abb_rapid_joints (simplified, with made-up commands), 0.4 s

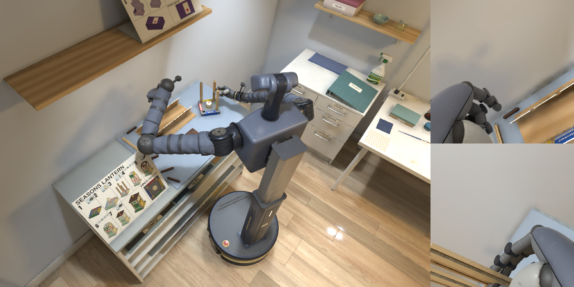R joints 57 23 -97 42 50 35 124, 709 -92 116, 22 98 1, 97 -21 -15, 10, tips 17 31 124, 24 54 126, 7 57 125, -10 43 56, -22 41 51. L joints 68 62 -55 109 52 -92 62, 557 350 321, 0 0 -100, -91 -42 0, 54, tips 15 1 124, 15 -94 125, 6 -43 75, -10 -40 66, -21 -39 60. Torso joints 791. Base. Camera -554 613 1415, 52 -31 -79, -46 -89 4
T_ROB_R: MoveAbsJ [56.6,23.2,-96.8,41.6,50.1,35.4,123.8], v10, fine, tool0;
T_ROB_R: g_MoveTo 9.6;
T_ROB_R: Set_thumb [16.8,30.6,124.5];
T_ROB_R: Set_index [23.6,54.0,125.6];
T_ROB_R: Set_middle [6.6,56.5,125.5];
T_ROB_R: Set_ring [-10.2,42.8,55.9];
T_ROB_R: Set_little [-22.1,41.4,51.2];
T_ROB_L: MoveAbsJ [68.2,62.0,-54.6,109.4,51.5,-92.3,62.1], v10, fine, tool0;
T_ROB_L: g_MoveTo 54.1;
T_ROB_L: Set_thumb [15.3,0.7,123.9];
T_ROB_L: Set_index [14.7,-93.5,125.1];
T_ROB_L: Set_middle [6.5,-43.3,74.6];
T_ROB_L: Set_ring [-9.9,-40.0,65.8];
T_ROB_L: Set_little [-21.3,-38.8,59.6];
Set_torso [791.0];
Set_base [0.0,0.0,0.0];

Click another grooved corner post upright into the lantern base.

T_ROB_R: MoveAbsJ [58.1,25.6,-98.2,46.8,53.3,32.9,121.0], v60, fine, tool0;
T_ROB_R: g_MoveTo 0.0;
T_ROB_R: Set_thumb [17.4,45.9,120.2];
T_ROB_R: Set_index [22.1,47.0,123.0];
T_ROB_R: Set_middle [5.5,49.1,122.1];
T_ROB_R: Set_ring [-10.3,43.4,55.2];
T_ROB_R: Set_little [-22.1,42.3,50.2];
T_ROB_L: MoveAbsJ [68.1,62.2,-54.5,109.7,51.6,-92.2,62.2], v20, fine, tool0;
T_ROB_L: g_MoveTo 54.0;
T_ROB_L: Set_thumb [15.3,0.8,123.7];
T_ROB_L: Set_index [14.7,-94.0,125.6];
T_ROB_L: Set_middle [6.5,-43.4,73.8];
T_ROB_L: Set_ring [-10.0,-40.1,65.7];
T_ROB_L: Set_little [-21.0,-38.9,59.2];
